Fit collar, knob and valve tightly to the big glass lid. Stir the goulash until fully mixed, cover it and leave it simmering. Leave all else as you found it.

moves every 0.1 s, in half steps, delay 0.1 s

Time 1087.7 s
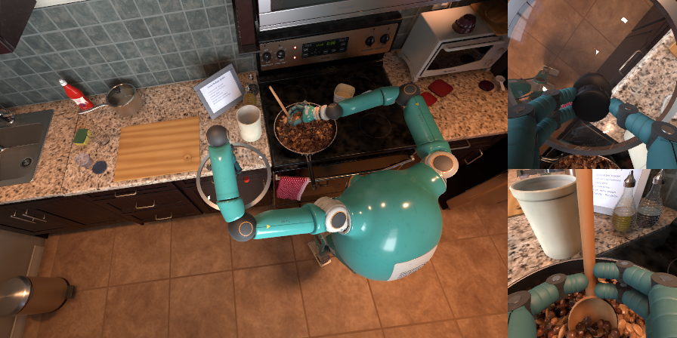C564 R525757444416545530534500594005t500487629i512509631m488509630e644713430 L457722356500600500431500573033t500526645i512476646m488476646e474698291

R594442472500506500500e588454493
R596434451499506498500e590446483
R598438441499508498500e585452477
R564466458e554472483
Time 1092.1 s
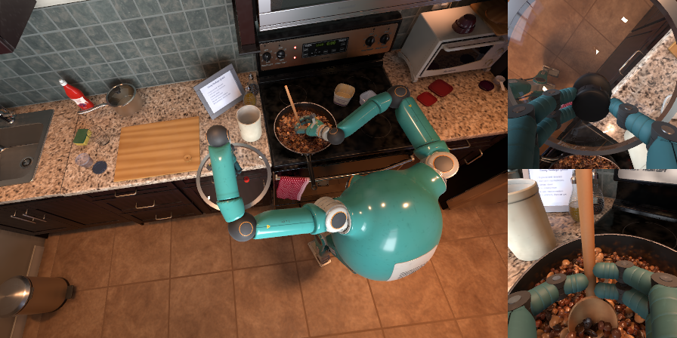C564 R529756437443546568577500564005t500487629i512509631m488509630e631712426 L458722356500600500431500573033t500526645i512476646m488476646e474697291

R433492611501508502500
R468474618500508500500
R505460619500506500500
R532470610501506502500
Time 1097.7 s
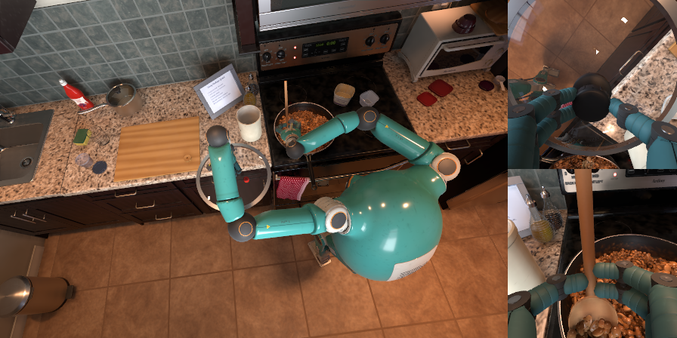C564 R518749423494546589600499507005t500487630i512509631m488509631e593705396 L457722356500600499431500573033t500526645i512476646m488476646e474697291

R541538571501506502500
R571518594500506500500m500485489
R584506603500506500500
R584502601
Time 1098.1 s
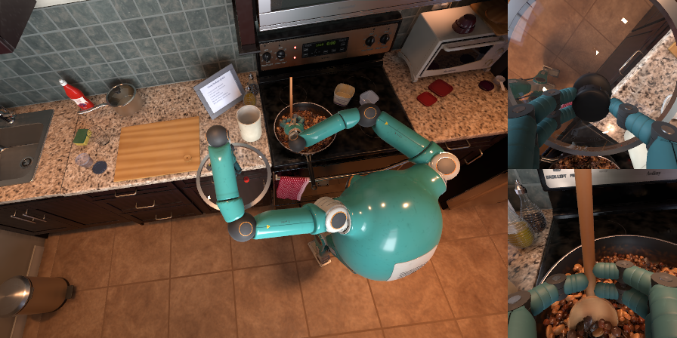C564 R530756443499545589600500501005t500487630i512509631m488509631e601708407 L457722356500600500431500573033t500526645i512476646m488476646e474697291

R580496598500498500500
R576492596500494500500
R572476582498492501500
R563462566498492501500
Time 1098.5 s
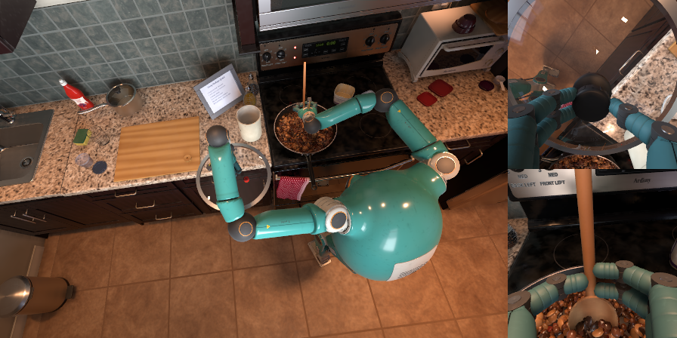C564 R545754461497545589600500504005t500487630i512509631m488509631e616705417 L457722356500600500431500573033t500526645i512476646m488476646e474697291

R554476553500492500500 Li500523492
R545502540502492499500
R527532504500494500500
R505548461500494500500
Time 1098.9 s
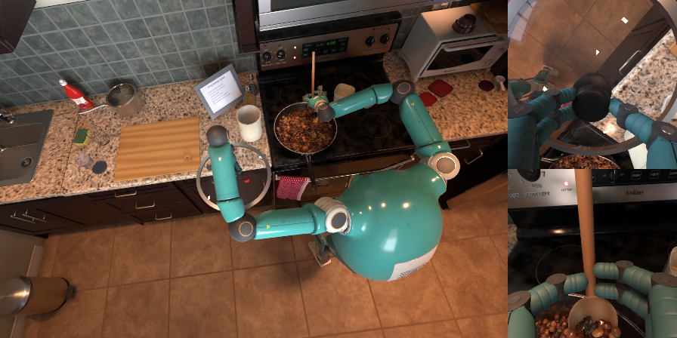C564 R556752472491545589599500510005t500487630i512509631m488509631e632702424 L457722356500600500431500573033t500526645i512476646m488475646e474697291

R479536421500492500500
R458512396500492500500
R449500387500492500500
R448492390500494500500
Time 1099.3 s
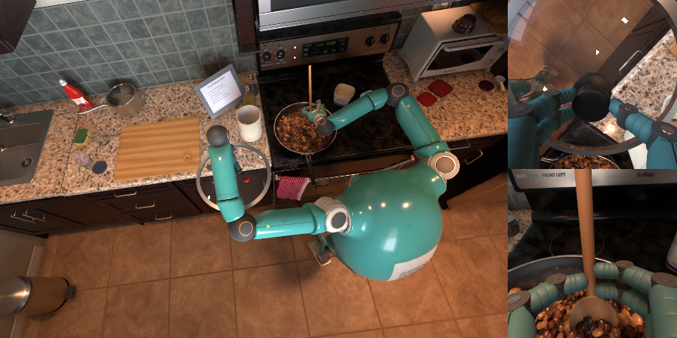C564 R548758450485545588599500517005t500487630i512509631m488509631e624704421 L457722356500600500431500573033t500525645i512476646m488475646e474697291

R447466410500494500500
R445440427500492500500
R447430419500492500500e454458454
R453444405500492500500
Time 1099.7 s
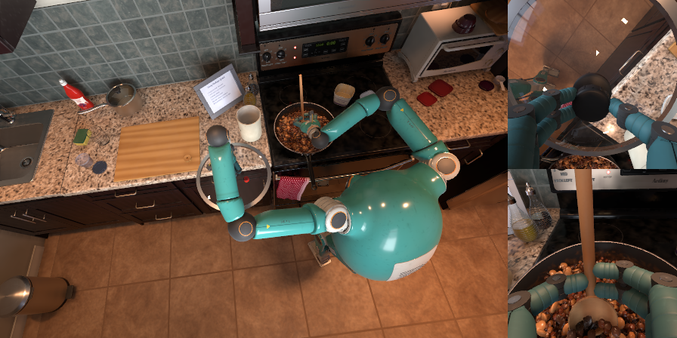C564 R536747431480545587598500522005t500487630i512509631m488509631e612698412 L457722356500600499431500573033t500525645i512476646m488475646e474698291

R470484403500492500500
R486524417500492500500e458490458
R489550465500492500500e475500477
R484554522500492500500e492520502
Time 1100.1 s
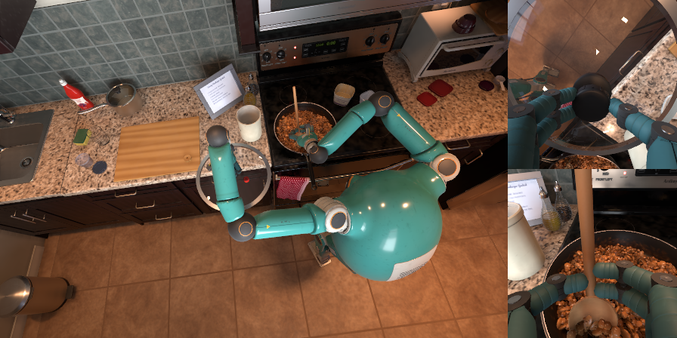C564 R531750415475545586596500528005t500487630i512509631m488509631e604696404 L457722355500600500431500573033t500525645i512476646m488475646e474698291

R490542577498494501500e524524533
R501518612498492501500e546512546
R509508626500492500500e560508550
R509500626500492500500e556508543
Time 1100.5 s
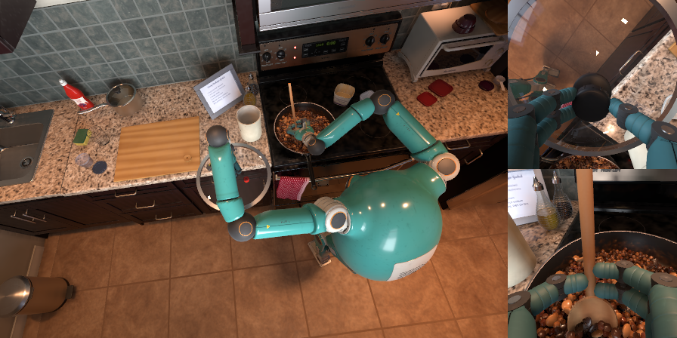C564 R530756436471546584594500533005t500487630i512509631m488509630e612700413 L457722356500600499431500573033t500525645i512476646m488475646e474698291

R505496623500492500500e551512537
R503496620500492500500e541516531
R503474606501492502500e538500521
R507460588501492502500
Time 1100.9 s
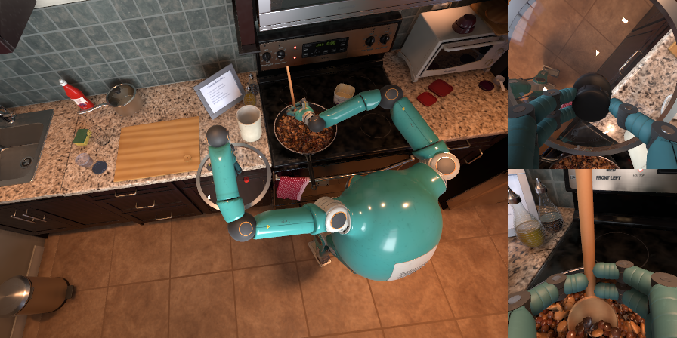C564 R530754462466546582592500538005t500487630i512509631m488509630e621702419 L457722356500600499431500573033t500525645i512476646m488475646e474698291

R509472574500490500500
R511502560500492500500
R519534519500492500500
R528548472501492502500
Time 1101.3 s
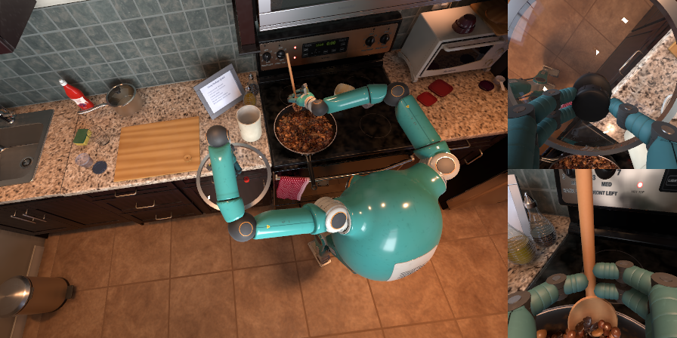C564 R533753474461546580590500544005t500487630i512509631m488509630e627703423 L457722356500600500431500573033t500525645i512476646m488475646e474698291

R531534425501492502500
R531514394500492500500e521480501
R530498379500492500500e510468493
R528492380500494500500
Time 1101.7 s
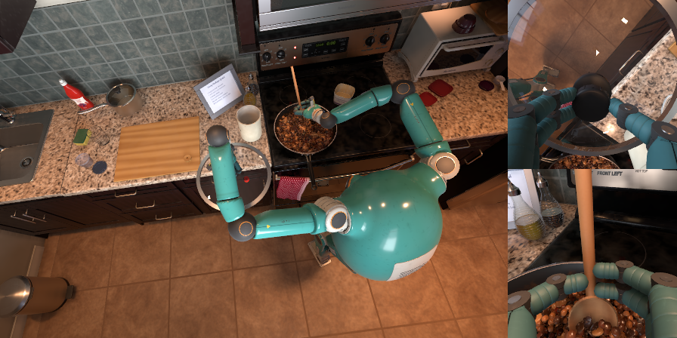C564 R539758454455545577587500550005t500487630i512509631m488509630e633700424 L457722356500600500431500573033t500525645i512476646m488475646e474697291

R514468396500494500500
R498440409500492500500
R505432405499492498500
R518440400499494498500e496446475
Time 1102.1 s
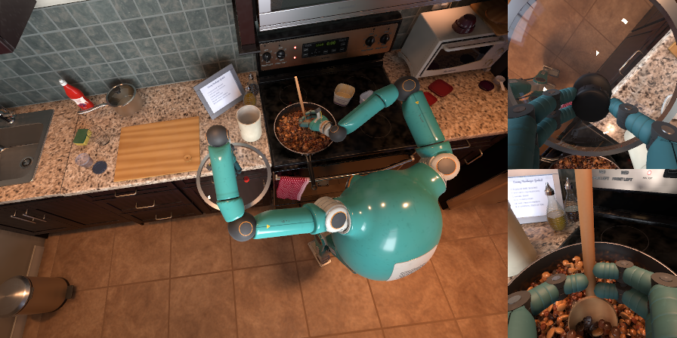C564 R541747432451545575584500555005t500487630i512509631m488509630e632692420 L457722356500600500431500573033t500525645i512476646m488475646e474698291

R517464437e495464478
R507488478
hold
hold
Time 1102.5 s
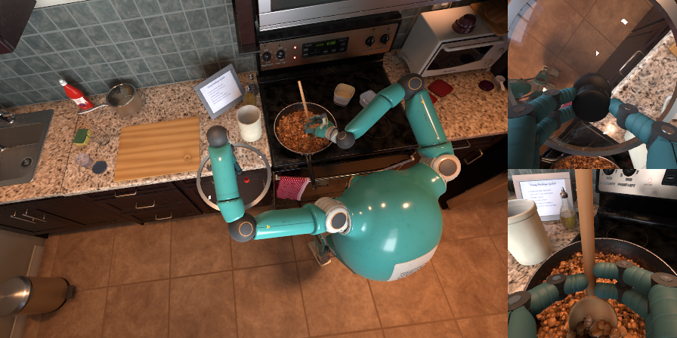C564 R543743423450545574583500556005t500487630i512509631m488509630e631687417 L457722356500600499431501573033t500525645i512476646m488475646e474698291

hold
hold
hold
hold
